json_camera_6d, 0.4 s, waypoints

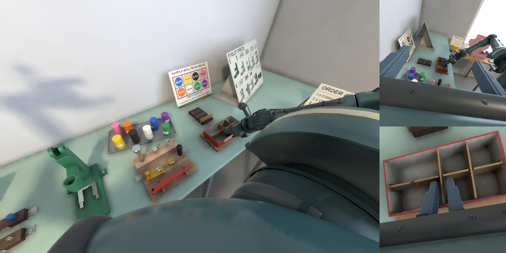R 191 21 655, -37 21 90, 80 -42 43, 16. L -399 -122 175, 82 -35 45, 57 53 -63, 110. Base. Head -36 45. Camera 517, 0 -71 -70
{"right": {"position": [0.191, 0.021, 0.655], "rotation": [-0.465, -0.885, 0.009, 0.802, -0.417, 0.428], "gripper": 0.016}, "left": {"position": [-0.399, -0.122, 0.175], "rotation": [0.018, -0.774, -0.633, 0.575, 0.526, -0.627], "gripper": 0.110}, "base": [0.000, 0.000, 0.000], "head": [-0.633, 0.781]}

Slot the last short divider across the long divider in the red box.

{"right": {"position": [0.192, 0.000, 0.637], "rotation": [-0.341, -0.937, 0.075, 0.901, -0.303, 0.311], "gripper": 0.016}, "left": {"position": [-0.399, -0.122, 0.175], "rotation": [0.018, -0.774, -0.634, 0.575, 0.526, -0.626], "gripper": 0.110}, "base": [0.000, 0.000, 0.000], "head": [-0.632, 0.781]}
